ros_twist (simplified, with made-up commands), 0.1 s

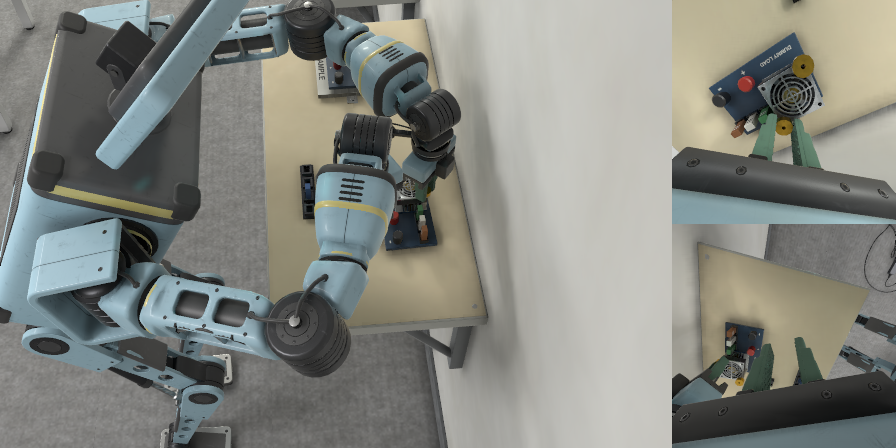R 467 -113 182, 1 0 -100, -89 -45 -1, 29. L 594 23 73, 0 0 -100, 65 76 0, 20. Base. Camera 386 -881 1272, 2 57 -82, 100 -8 -3

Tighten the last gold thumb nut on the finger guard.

right_twist: {linear: {x: 0.000, y: 0.000, z: 0.000}, angular: {x: 0.00, y: 0.00, z: 0.00}}
right_gripper: {position: 0.029}
left_twist: {linear: {x: 0.008, y: -0.003, z: 0.000}, angular: {x: 0.00, y: 0.00, z: 0.06}}
left_gripper: {position: 0.030}
cmd_vel: {linear: {x: 0.000, y: 0.000}, angular: {z: 0.00}}
